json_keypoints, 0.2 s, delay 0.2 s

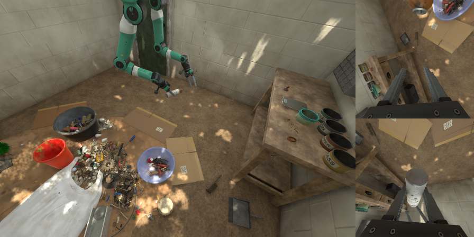R 193 -85 993, 45 42 -79, -68 73 0, 41. L 356 68 1006, 50 -32 -80, -64 49 -60, 50. Base. Camera 367 -1013 1716, -8 67 -74, 98 19 7
{"right": {"points": [139.2, -135.9, 1087.7, 213.7, -107.3, 993.1, 172.0, -62.9, 993.3]}, "left": {"points": [295.5, 106.9, 1102.1, 333.7, 85.1, 985.2, 377.9, 51.0, 1026.6]}, "base": [0.0, 0.0, 0.000]}

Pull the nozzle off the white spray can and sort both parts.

{"right": {"points": [138.3, -135.9, 1087.7, 209.6, -103.9, 993.0, 174.4, -66.4, 993.2]}, "left": {"points": [294.6, 106.9, 1101.9, 332.8, 85.1, 985.0, 377.1, 51.1, 1026.4]}, "base": [-63.6, 1.5, -0.025]}
